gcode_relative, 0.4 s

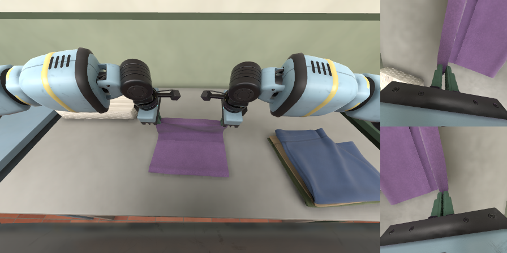R 527 -130 118, 28 -1 -96, 96 -5 28, 3. L 536 125 122, 29 -1 -96, -96 4 -29, 8. Base. Head 0 50. Camera 200 0 481, 64 0 -77, 0 -100 0

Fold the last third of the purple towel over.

T1 G91 G1 X-44.1 Y1.6 Z-9.2 A-0.6 B-8.7 C0.0 S0.2
T2 G91 G1 X-41.6 Y2.8 Z-10.1 A-0.4 B-8.4 C0.0 S7.2
